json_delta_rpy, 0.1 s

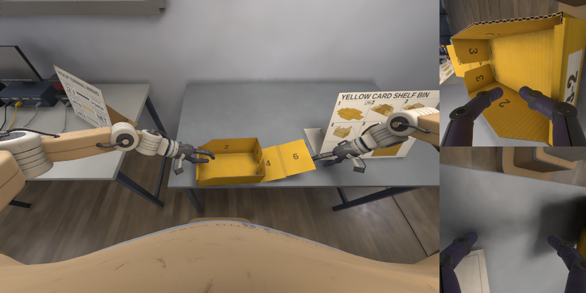R 379 -428 845, 4 41 -91, -7 91 41, 99, tips 0 -58 146, 0 58 146. L 377 45 886, 8 -77 -64, 3 64 -77, 22, tips 0 17 145, 0 -21 147. Base. Head 0 57. Camera 83 -1 1435, 54 0 -84, 0 -100 0

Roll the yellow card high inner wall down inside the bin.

{"right": {"position": {"x": -0.1, "y": -0.3, "z": -0.1}}, "left": {"position": {"x": -0.1, "y": -0.3, "z": 0.1}, "grip": 0.30}}
